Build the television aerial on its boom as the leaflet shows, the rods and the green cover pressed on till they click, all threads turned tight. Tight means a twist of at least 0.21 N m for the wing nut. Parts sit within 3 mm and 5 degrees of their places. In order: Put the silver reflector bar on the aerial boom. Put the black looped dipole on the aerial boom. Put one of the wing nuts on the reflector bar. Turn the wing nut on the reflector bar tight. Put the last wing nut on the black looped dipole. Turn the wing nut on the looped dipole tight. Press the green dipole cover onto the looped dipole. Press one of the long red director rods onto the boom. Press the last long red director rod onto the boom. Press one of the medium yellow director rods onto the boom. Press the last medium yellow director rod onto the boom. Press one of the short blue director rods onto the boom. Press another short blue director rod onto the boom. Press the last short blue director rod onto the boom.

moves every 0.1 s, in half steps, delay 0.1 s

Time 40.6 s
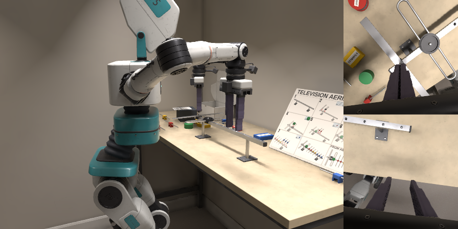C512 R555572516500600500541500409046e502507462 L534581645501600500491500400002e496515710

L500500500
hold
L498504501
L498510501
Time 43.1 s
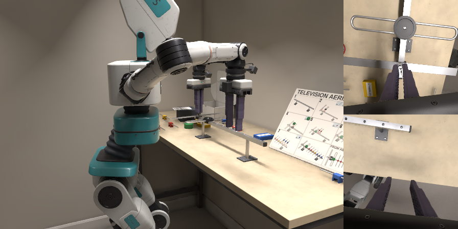C512 R555572516500600500541500409046e502507462 L534584645500600500422500437021e497518710

hold
L501500496
L505502475500496500500
L505502456500492500500
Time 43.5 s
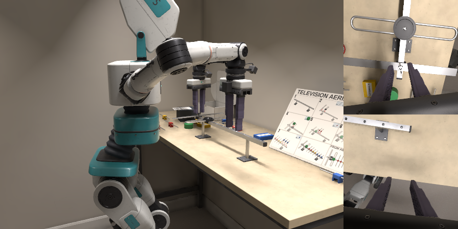C512 R555572516500600500541500409046e502507462 L534584644500600500422500437034e497518710

L497500457500492500500
L483500468500492500500
L468500485498492501500
L458500501498492501500
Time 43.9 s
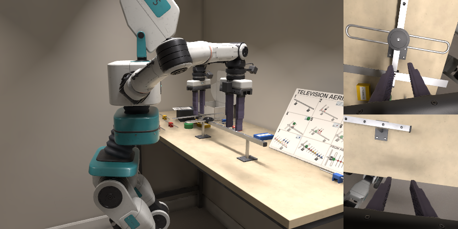C512 R555572516500600500541500409046e502507462 L532585636500600501426501432034e503516705

R500500500 L460500519498492501500
L469500533499492503500
L482500542501490502500
L502500539500490500500
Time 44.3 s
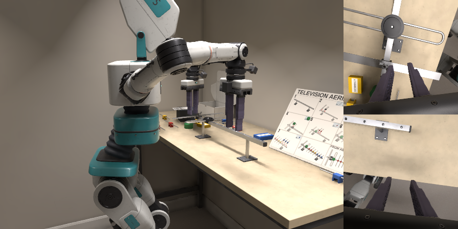C512 R555572516500600500541500409046e502507462 L525584641500600499431499428034e497518710

L522500529500492500500e485504507
L537502516503492501500e507494496
L546500493502490499500
L544500475502490499500
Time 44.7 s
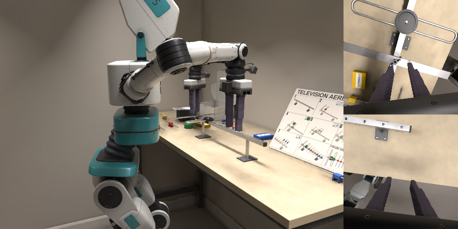C512 R555572516500600500541500409046e502507462 L530585646499600500435499424033e493519712

L536500463499492498500
L518500458500492500500
L497500463500492500500
L480500471500492500500
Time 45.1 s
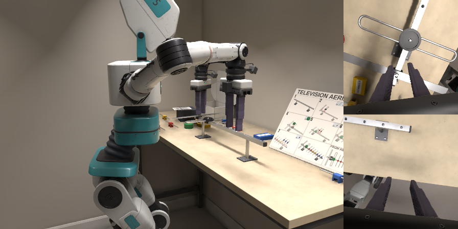C512 R555572516500600500541500409046e502507462 L536585638500600500441500419034e502517706

L464500486499492498500
L455500504500492500500
L459500522498492501500
L467500534499490503500
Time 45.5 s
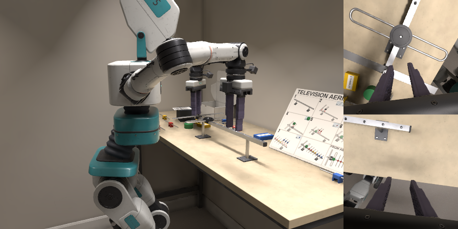C512 R555572515500600500541500409046e502507462 L529585637500600500446500416034e502516706

L487500538500490500500e462508525
L507500535500492500500e471504516
L525502526501492502500
L540502514503490501500
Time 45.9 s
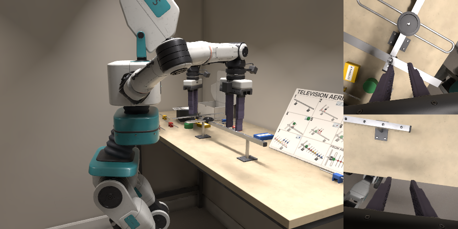C512 R555572515500600500541500409046e502507462 L527585644500600499451499413033e494518712

L549500495502490499500
L548500478502492499500
L535500466501492497500
L515500462499492498500
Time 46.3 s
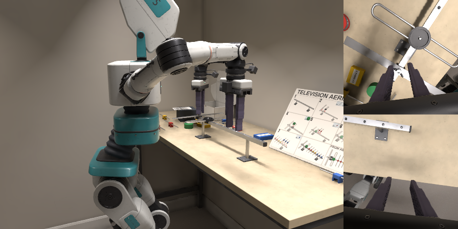C512 R555572516500600500541500409046e502507462 L536585642499600500457500410034e499517709

L493500465499492498500
L474500473500492500500
L460500488498492501500
L455500504498492501500
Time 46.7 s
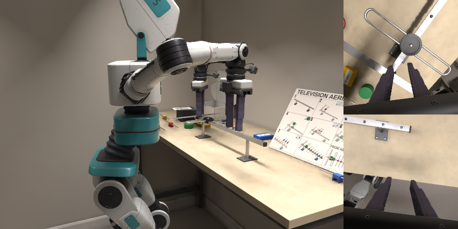C512 R555572516500600500541500409046e502507462 L534585635500600500463500407034e505515704

L456500520500490500500e468500523
L468500531501490502500e462502527
L491500537501492502500
L511502534501492502500
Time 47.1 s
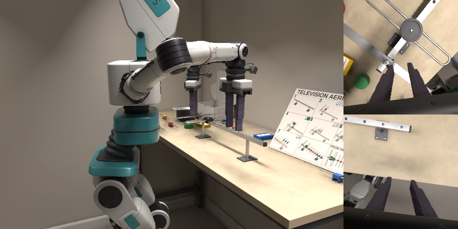C512 R555572515500600500541500409046e502507462 L527585640501600499469500405034e498516709

L529502526501490502500
L544500513500490500500
L551500494502492499500
L548500480502492499500
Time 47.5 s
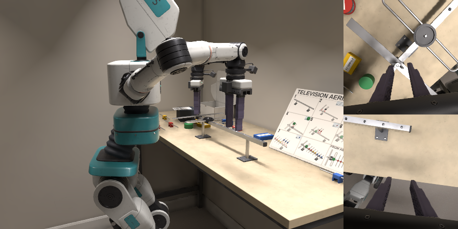C512 R555572516500600500541500409046e502507462 L533585644500600499476499403034e496517711

L531500467500492500500
L511500463499492498500
L487500466499492498500
L471500474500492500500e503488495
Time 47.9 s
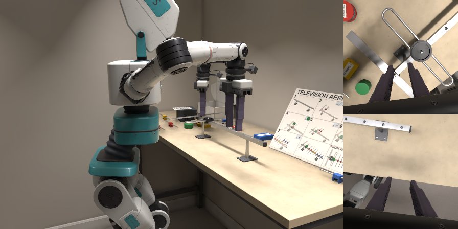C512 R555572516500600500541500409046e502507462 L538585637500600500482500402034e504515705

L456500489500492500500e489492506
L453500505498492501500e476498516
L458500520499490503500
L474500531501490502500
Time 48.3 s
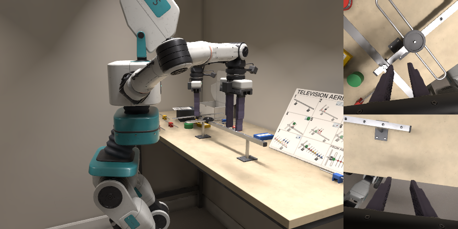C512 R555572516500600500541500409046e502507462 L530585636501600500488500401034e502514705

L495502535501492502500
L514502536501492502500
L534502527500492500500
L548500512500490500500
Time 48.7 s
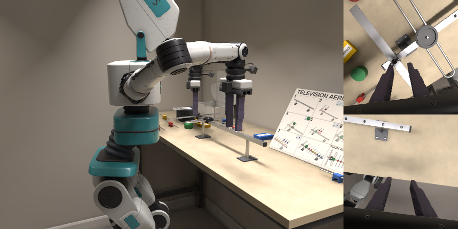C512 R555572516500600500541500409046e502507462 L530585643500600499495499400034e496516710

L553500494502490499500
L546500481502492499500
L526500471500492500500
L505500465499492498500
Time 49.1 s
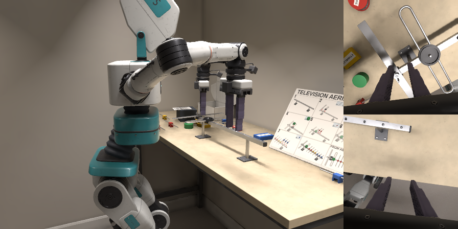C512 R555572516500600500541500409046e502507462 L539585641499600500501500400034e501516707

L485500465499492498500e512484486
L466500473499492498500
L454500488497492499500
L450500501498492501500
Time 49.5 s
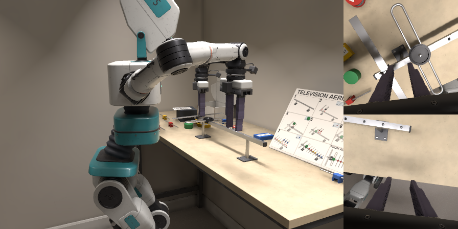C512 R555572515500600500541500409046e502507462 L536586635501600500508500400034e505513703

L464500520500492500500
L480500530501492502500
L499500536499490503500
L518500536501490502500
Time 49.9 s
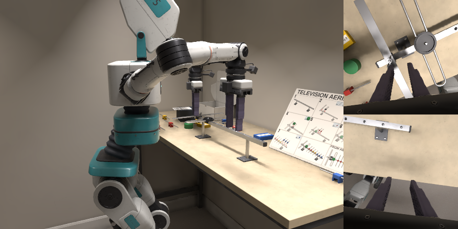C512 R555572515500600500541500409046e502507462 L529585639500600500514500401033e499515708

L538502528500492500500
L543502517500492500500
L521500512
L492500507
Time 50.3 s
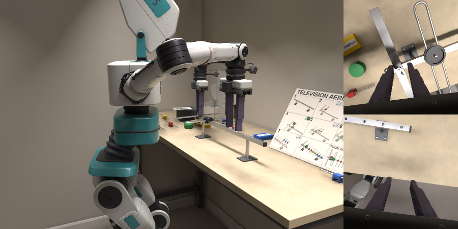C512 R555572516500600500541500409046e502507462 L536586644500600499520499402034e497517710

L486500502
hold
hold
hold
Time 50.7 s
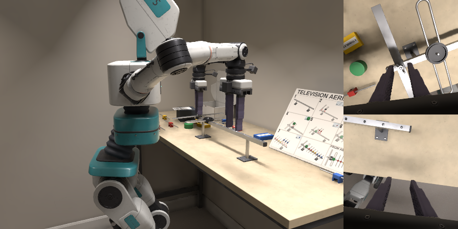C512 R555572516500600500541500409046e502507462 L534586645500600499520499402034e496517710

L500500500502500499466
hold
L500500500500500500500
hold
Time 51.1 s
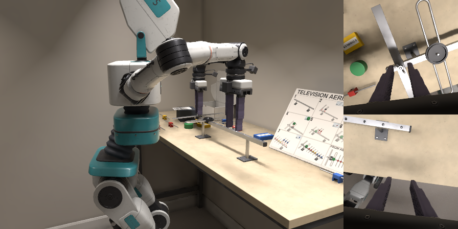C512 R555572516500600500541500409046e502507462 L534586645500600500520500402034e497517710

hold
hold
hold
hold
L500500500500508500500
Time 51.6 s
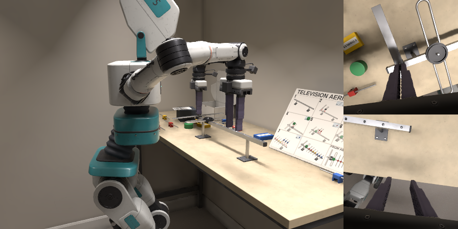C512 R555572516500600500541500409046e502507462 L534586645500600500520500402004e496517710

L500500500500544500500e498496501
L500500500500578500500
L500500500500594500500
L500500500500596500500
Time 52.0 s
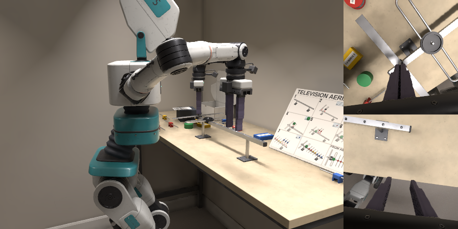C512 R555572516500600500541500409046e502507462 L534586645500600500481500402002e496517710

L500500500500592500500e502504499
L500500500500588500500
L500500500500578500500
L500500500500562500500
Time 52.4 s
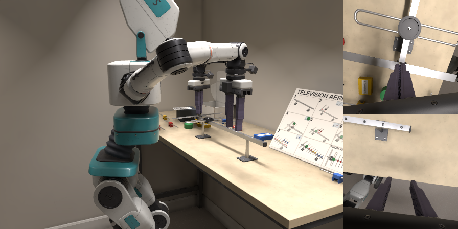C512 R555572516500600500541500409046e502507462 L534586645500600500425500434002e497519711

L500500500500538500500
hold
hold
L500500500500504500522
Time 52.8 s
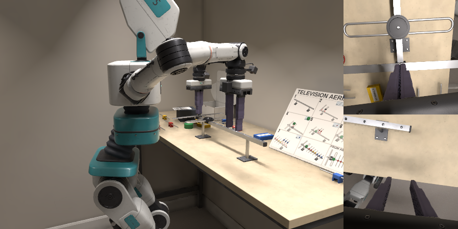C512 R555572516500600500541500409046e502507462 L534586645500600500413499451002e497520711

L500500500500500500500
L500500500500496500500
hold
L500496500
L500476500500506500500
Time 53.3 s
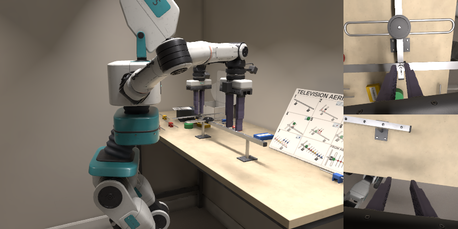C512 R555572516500600500541500409046e502507462 L534586645500600500414500449024e497520711

L499456509500508500500
L492450547e458492520
L485460585e426510539
L481484609500498500500e409532544
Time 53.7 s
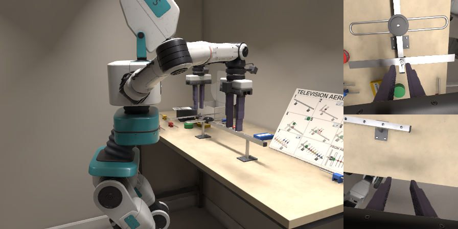C512 R555572515500600500541500409046e502507462 L533578649500600500412500452024e493518712

L478508621
L479518624
L477520625503498501500
L477518625
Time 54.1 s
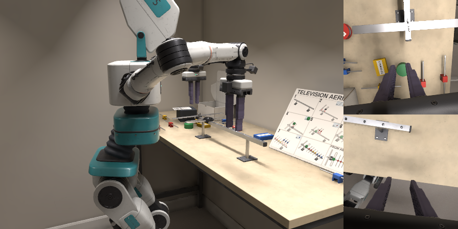C512 R555572516500600500541500409046e502507462 L529577674500600499412499452024e472527721

L477518625502498499500
L479520624504496499500
L479520624
L479520624503498501500
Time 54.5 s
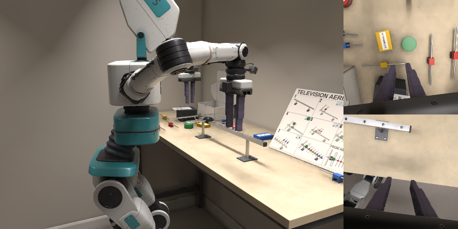C512 R555572516500600500541500409046e502507462 L524581701501600499413500450024e455536723

L478518627503498501500e469518495
L478520627e480516496
L479520624504498501500e489510497
L479518624
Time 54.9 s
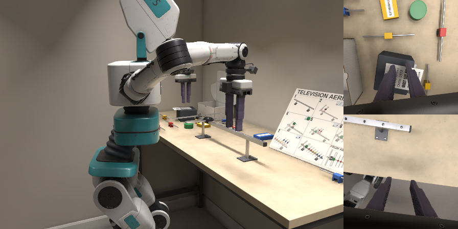C512 R555572516500600500541500409046e502507462 L520585728500600499414499449024e448540722

L479522624504498499500
L480534620504496499500
L482546607
L489554569
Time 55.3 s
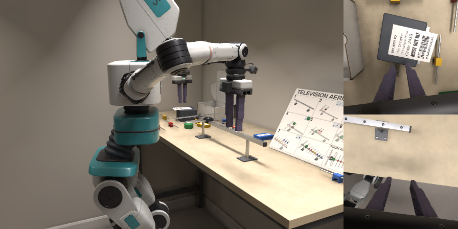C512 R555572516500600500541500409046e502507462 L515590754501600499415500447024e449539722

L496554533
L500534513
hold
hold
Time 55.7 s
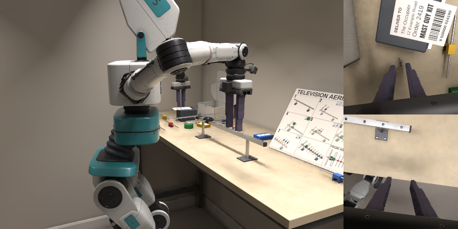C512 R555572516500600500541500409046e502507462 L514600763500600500415500447024e451539722

hold
L500512500501496502500
L500524500501492502500
L500538500500494500500
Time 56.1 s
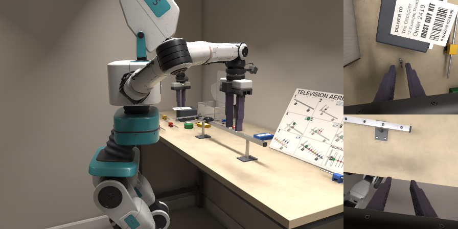C512 R555572516500600500541500409046e502507462 L513601763500600501416500446024e451539722

L500544500500496500500
L498540501
L500528500
L500516500
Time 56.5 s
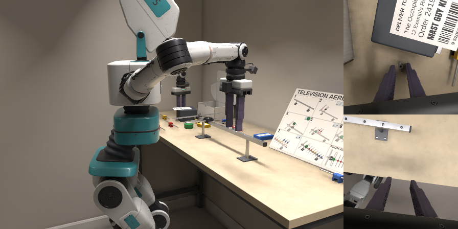C512 R555572516500600500541500409046e502507462 L513610764499600501418500443024e451539722

hold
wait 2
L500500500500500500476
hold
hold
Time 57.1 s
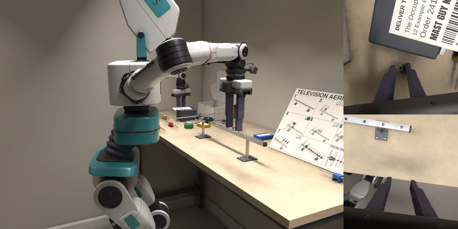C512 R555572516500600500541500409046e502507462 L513612764499600501418500443024e451539722

hold
hold
hold
L500488500
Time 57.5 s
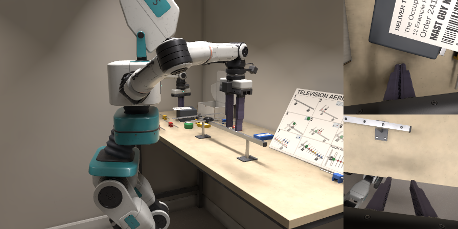C512 R555572516500600500541500409046e502507462 L513612764499600501418500443002e451539722

L500466500
L501434497
L502404493500498500500
L503400472500488500500
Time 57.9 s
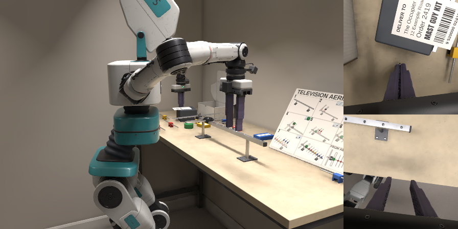C512 R555572516500600500541500409046e502507462 L514602763500600501418500443002e450538722

L511418437498476501500e497504499
L519444410498466501500e497510497
L524466393498458501500
L526480384498454501500
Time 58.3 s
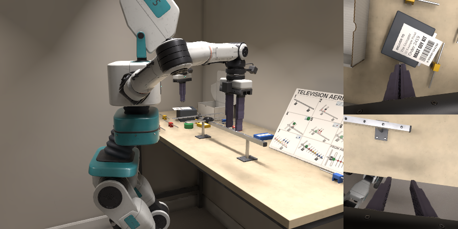C512 R555572516500600500541500409046e502507462 L517585749501600501431501428002e449539722

L524488381496454501500
L526488380496454501500
L526488380496454501500
L526488380497454499500
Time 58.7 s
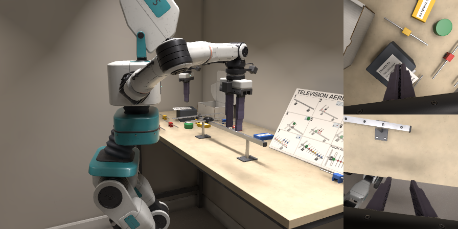C512 R555572516500600500541500409046e502507462 L522582724500600502459502409002e450539722

L526486380497454499500
L526486380496454499500
L526488380496454501500
L526488380498454501500e567462493
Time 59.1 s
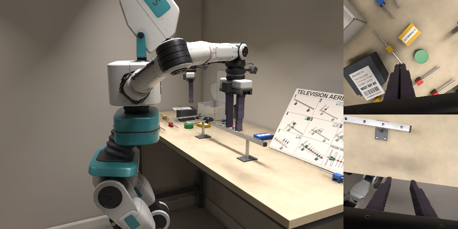C512 R555572516500600500541500409046e502507462 L528579698501600502493502400002e459535723

L526488380497454499500
L524486381497454499500
L524490379496454501500
L526490378496454501500
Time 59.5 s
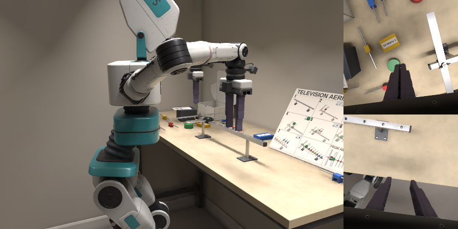C512 R555572516500600500541500409046e502507462 L533576673500600502527502404002e475526720

L526492380496454499500e590450454
L524496381497454499500e588450446
L524498379497452499500e587452436
L526504378496452499500
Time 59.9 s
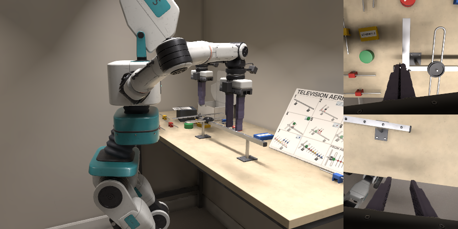C512 R555572516500600500541500409046e502507462 L539574648500600502558502418002e495515711

L524512381496454499500
L519526403498462501500
L511538437498476501500
L507536468497488499500
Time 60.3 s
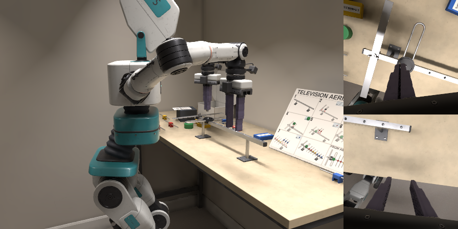C512 R555572515500600500541500409046e502507462 L543578626500600502579501439002e512509695

L503520489
hold
L500500500498500501500
hold
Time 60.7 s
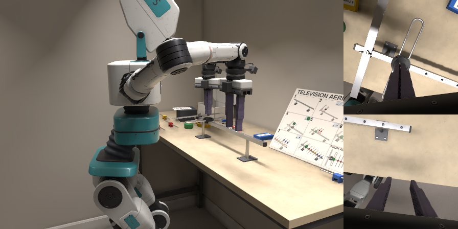C512 R555572516500600500541500409046e502507462 L544581623501600501581500442002e515510692

hold
L500502500
L502508499
L503510501
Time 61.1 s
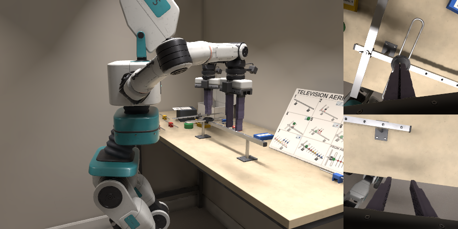C512 R555572516500600500541500409046e502507462 L544581623500600500581500442002e515510692

L501510502
L500510500
L499512498
L499510498500524500500e502502499
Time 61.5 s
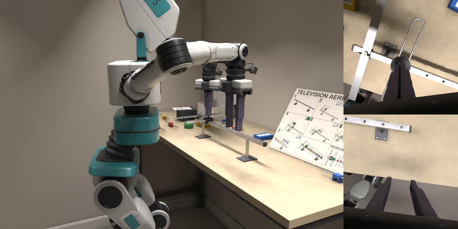C512 R555572516500600500541500409046e502507462 L544583623500600500581500442002e515511693

L500510500500566500500e503508501
L502504499500596500500e503512503
L502502499500606500500
L502502499500582500500
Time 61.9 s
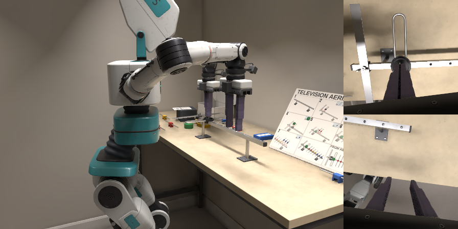C512 R555572516500600500541500409046e502507462 L544584623500600500541500409002e515512693

L502502499500540500500
hold
L502502499500502500500
hold
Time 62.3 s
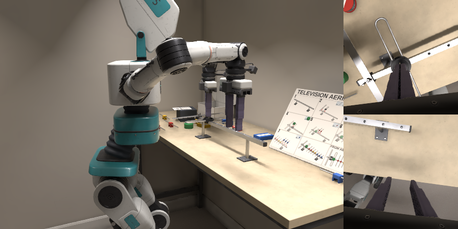C512 R555572516500600500541500409046e502507462 L544584623500600500515500401002e516514693

hold
L500500500
hold
hold
hold
L500500500500500500532
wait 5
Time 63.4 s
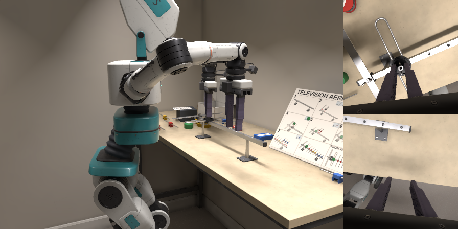C512 R555572516500600500541500409046e502507462 L544584623500600500515500401029e516514693

L510500497500498500500
L530500490500496500500
L541502483500494500500
L533502472500492500500
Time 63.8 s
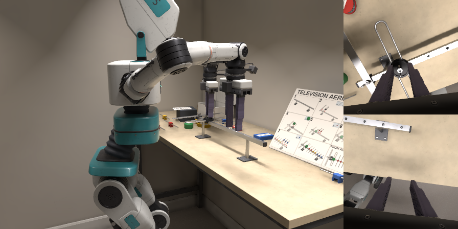C512 R555572516500600500541500409046e502507462 L547584623500600500516500401034e517515691

L515500468500490500500
L495498464499490498500
L474498466499492498500
L459500477499492498500
